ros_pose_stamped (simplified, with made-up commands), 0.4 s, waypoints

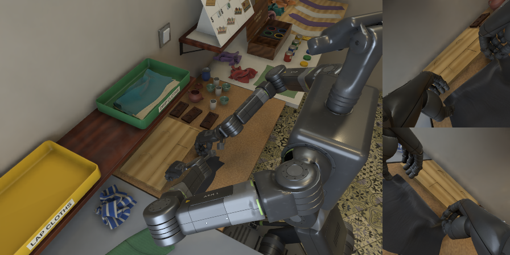R 410 -93 38, 3 3 -100, 98 18 4, 0, tips 17 49 120, 25 59 125, 4 55 123, -12 53 122, -27 55 110. L 420 86 49, 3 -4 -100, -98 19 -4, 37, tips 15 -21 124, 21 -73 125, 4 -73 125, -13 -74 121, -27 -75 109. Base. Camera 49 643 1047, 35 -60 -72, -87 -50 0
right_pose: {position: {x: 0.4100, y: -0.0933, z: 0.0380}, orientation: {x: 0.639, y: 0.769, z: 0.023, w: 0.003}}
right_gripper: {position: 0.0000}
right_thumb: {thumb_x: 0.0174, thumb_y: 0.0492, thumb_z: 0.1205}
right_index: {index_x: 0.0251, index_y: 0.0587, index_z: 0.1250}
right_middle: {middle_x: 0.0038, middle_y: 0.0551, middle_z: 0.1234}
right_ring: {ring_x: -0.0124, ring_y: 0.0530, ring_z: 0.1218}
right_little: {little_x: -0.0271, little_y: 0.0551, little_z: 0.1096}
left_pose: {position: {x: 0.4204, y: 0.0862, z: 0.0491}, orientation: {x: -0.635, y: 0.772, z: -0.025, w: 0.001}}
left_gripper: {position: 0.0370}
left_thumb: {thumb_x: 0.0146, thumb_y: -0.0208, thumb_z: 0.1243}
left_index: {index_x: 0.0212, index_y: -0.0727, index_z: 0.1250}
left_middle: {middle_x: 0.0040, middle_y: -0.0728, middle_z: 0.1251}
left_ring: {ring_x: -0.0127, ring_y: -0.0735, ring_z: 0.1214}
left_little: {little_x: -0.0274, little_y: -0.0755, little_z: 0.1093}
base: {forward: 0.0000, left: 0.0000, turn_left: 0.000}

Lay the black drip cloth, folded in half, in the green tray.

right_thumb: {thumb_x: 0.0195, thumb_y: 0.0715, thumb_z: 0.1073}
right_index: {index_x: 0.0204, index_y: 0.0400, index_z: 0.1169}
right_middle: {middle_x: 0.0044, middle_y: 0.0492, middle_z: 0.1205}
right_ring: {ring_x: -0.0124, ring_y: 0.0529, ring_z: 0.1218}
right_little: {little_x: -0.0270, little_y: 0.0551, little_z: 0.1096}
left_pose: {position: {x: 0.4242, y: 0.0862, z: 0.0397}, orientation: {x: -0.635, y: 0.772, z: -0.024, w: 0.001}}
left_gripper: {position: 0.0285}
left_thumb: {thumb_x: 0.0152, thumb_y: -0.0238, thumb_z: 0.1243}
left_index: {index_x: 0.0212, index_y: -0.0714, index_z: 0.1260}
left_middle: {middle_x: 0.0041, middle_y: -0.0716, middle_z: 0.1261}
left_ring: {ring_x: -0.0126, ring_y: -0.0698, ring_z: 0.1214}
left_little: {little_x: -0.0275, little_y: -0.0717, little_z: 0.1093}
